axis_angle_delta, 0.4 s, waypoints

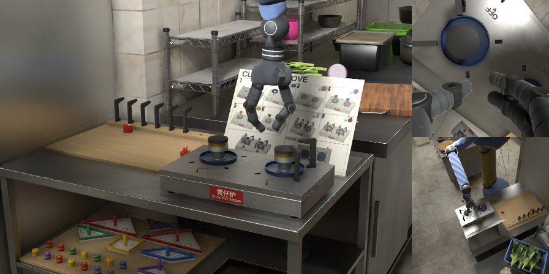R 368 -1011 970, -3 6 -100, -21 98 7, 23, tips 0 -24 176, 15 22 178, -15 22 178. Base. Camera -1323 -910 1450, 96 4 -29, 4 -100 -2

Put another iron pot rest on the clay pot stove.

position: 13.2 7.2 -0.8; rotation: -0.02 -0.02 -1.00 12.4; gripper: 2.3; thumb: 0.0 0.0 0.1; index: 0.0 0.1 0.1; middle: 0.0 0.0 0.0
base: 0.0 0.0 0.0
